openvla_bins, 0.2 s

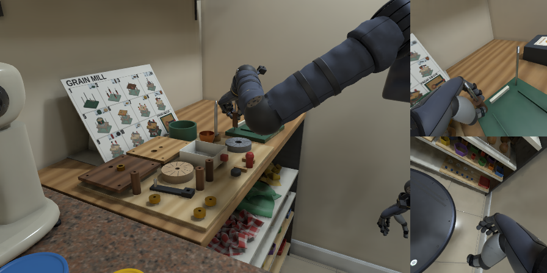R 791 405 1224, 25 97 6, -60 11 79, 60, tips 15 9 125, 21 84 126, 4 85 125, -12 85 122, -28 87 109. L 119 -81 1150, 22 81 55, 66 29 -69, 13, tips 15 -33 124, 24 -60 125, 7 -62 124, -10 -43 56, -22 -42 50. Camera 1308, -1 -94 -35

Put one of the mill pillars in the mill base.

128 128 128 128 128 128 160 128 128 128 128 128 128 128 128 128 128 128 128 128 128 128 128 135 131 128 128 128 0 128 128 128 128 128 128 128 128 128 128 128 128 128 128 128
